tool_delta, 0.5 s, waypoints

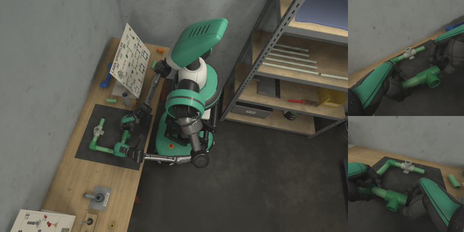R -220 1280 484, -11 87 -48, -97 1 22, 17, tips 15 25 124, 15 68 125, 6 45 63, -10 43 56, -22 42 51. L -239 1281 387, -15 93 33, 95 22 -20, 10, tips 15 -30 124, 15 -65 125, 6 -44 63, -10 -43 56, -22 -42 51. Base. Camera 1305, 6 90 42, 100 -7 0

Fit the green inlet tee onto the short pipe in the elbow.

R510500506500502500485t501512497i502487497m500500500r500500500l501499501 L500500500501499498490t501488497i502512497m500500500r500500500l500500500 B500500500
